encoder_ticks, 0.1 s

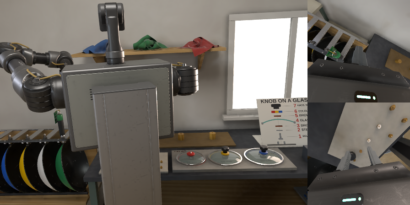R joints 86 4 -113 93 -67 -5 61, 464 -44 897, -1 0 -100, -88 -47 1, 51. L joints 112 30 -107 113 -71 -30 -8, 632 201 1168, 70 1 -71, 1 -100 0, 0. Torso joints 831. Base. Camera -861 87 1497, 94 -22 -26, -24 -97 -5
3026,2088,757,3105,1288,1996,2741,51,3319,2387,827,3338,1238,1711,1956,0,831,0,0,2048

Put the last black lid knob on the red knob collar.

2994,2018,755,2990,1295,2004,2630,51,3315,2386,826,3338,1239,1707,1957,0,834,0,0,2048
